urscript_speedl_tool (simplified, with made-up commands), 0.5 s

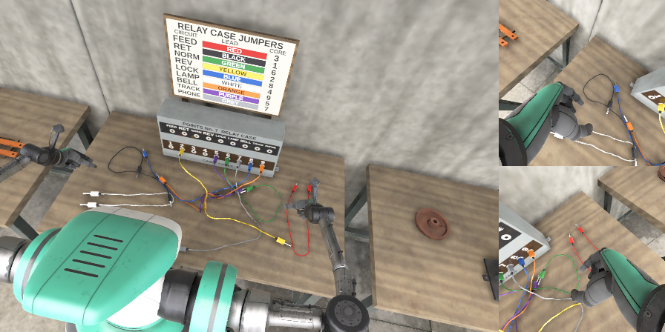R 267 1033 589, -64 68 36, 75 47 45, 28, tips 15 18 124, 15 76 125, 6 44 74, -10 40 66, -22 39 59. L -498 1031 727, 73 68 9, 53 -48 -70, 27, tips 15 -17 125, 15 -76 125, 7 -43 74, -10 -40 66, -21 -39 59. Base. Camera 2055, 8 80 59, 99 -11 0

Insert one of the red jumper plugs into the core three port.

right: speedl(in_tool([0.000, 0.000, 0.000, 0.00, 0.00, 0.00]), a=5)
right: rq_move(183)
right: set_thumb([0.000, 0.000, 0.000])
right: set_index([0.000, 0.000, 0.000])
right: set_middle([0.000, 0.000, 0.000])
right: set_ring([0.000, 0.000, 0.000])
right: set_little([0.000, 0.000, 0.000])
left: speedl(in_tool([0.000, -0.001, 0.000, 0.00, 0.00, 0.00]), a=5)
left: rq_move(182)
left: set_thumb([0.000, 0.000, 0.000])
left: set_index([0.000, 0.000, 0.000])
left: set_middle([0.000, 0.000, 0.000])
left: set_ring([0.000, 0.000, 0.000])
left: set_little([0.000, 0.000, 0.000])
set_base([0.079, 0.178, 0.001])
